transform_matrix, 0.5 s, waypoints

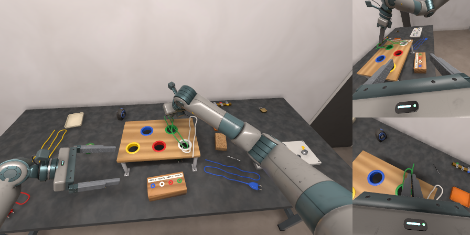R 760 -9 197, 54 21 -82, 36 -93 0, 4. L 450 207 246, 28 -87 -41, -95 -31 0, 128. Base. Head -3 43. Camera 138 -3 759, 73 -4 -68, -5 -100 0
right matrix: 0.763 0.361 0.536 0.760 0.296 -0.932 0.207 -0.009 0.575 0.001 -0.818 0.197; gripper: 0.004
left matrix: 0.125 -0.951 0.285 0.450 -0.387 -0.311 -0.868 0.207 0.913 -0.002 -0.407 0.246; gripper: 0.128
base: 0.000 0.000 0.000
head: -0.052 0.750

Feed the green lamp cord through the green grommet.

right matrix: 0.676 0.361 0.642 0.731 0.262 -0.933 0.249 -0.020 0.689 0.000 -0.725 0.171; gripper: 0.000
left matrix: 0.125 -0.950 0.285 0.451 -0.388 -0.311 -0.867 0.207 0.913 -0.002 -0.408 0.246
base: 0.000 0.001 0.000
